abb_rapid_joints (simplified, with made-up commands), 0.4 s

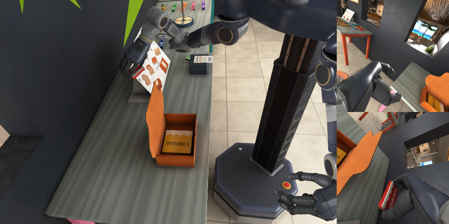R joints 75 67 -48 112 57 -95 -20, 459 -403 319, 19 -42 -89, 91 41 1, 80, tips 15 0 125, 21 95 126, 4 95 125, -12 90 122, -27 92 108. L joints 59 39 -12 104 76 -104 29, 441 311 320, 13 -81 -57, -99 -17 1, 48, tips 14 -15 124, 24 -78 125, 6 -79 125, -10 -41 67, -21 -39 60. Torso joints 582. Base. Camera 779 391 874, -35 -62 -70, -80 59 -12
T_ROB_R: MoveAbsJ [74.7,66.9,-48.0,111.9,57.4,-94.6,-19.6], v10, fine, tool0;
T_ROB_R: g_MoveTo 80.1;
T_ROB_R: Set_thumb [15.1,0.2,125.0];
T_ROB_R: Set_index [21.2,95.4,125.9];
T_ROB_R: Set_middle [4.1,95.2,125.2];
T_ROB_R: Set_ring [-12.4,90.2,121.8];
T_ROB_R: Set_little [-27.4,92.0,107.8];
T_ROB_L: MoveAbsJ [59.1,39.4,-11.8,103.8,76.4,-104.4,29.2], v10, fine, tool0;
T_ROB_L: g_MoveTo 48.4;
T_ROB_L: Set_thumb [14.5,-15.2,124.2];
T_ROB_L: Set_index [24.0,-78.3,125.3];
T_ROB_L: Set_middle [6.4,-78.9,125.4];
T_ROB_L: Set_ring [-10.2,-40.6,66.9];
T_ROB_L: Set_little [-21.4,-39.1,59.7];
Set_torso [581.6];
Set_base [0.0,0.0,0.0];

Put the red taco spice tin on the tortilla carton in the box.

T_ROB_R: MoveAbsJ [73.2,72.2,-43.9,123.0,74.5,-98.5,-15.8], v300, fine, tool0;
T_ROB_R: g_MoveTo 65.2;
T_ROB_R: Set_thumb [15.3,15.5,125.5];
T_ROB_R: Set_index [21.0,87.1,126.9];
T_ROB_R: Set_middle [4.1,87.3,125.2];
T_ROB_R: Set_ring [-12.5,90.8,121.8];
T_ROB_L: MoveAbsJ [59.1,39.2,-11.8,103.9,76.3,-104.4,29.1], v10, fine, tool0;
T_ROB_L: g_MoveTo 48.3;
T_ROB_L: Set_thumb [14.7,-15.8,124.2];
T_ROB_L: Set_index [24.0,-78.0,125.3];
T_ROB_L: Set_middle [6.3,-78.1,125.3];
T_ROB_L: Set_ring [-10.3,-40.7,66.7];
T_ROB_L: Set_little [-20.7,-39.1,59.2];
Set_torso [582.6];
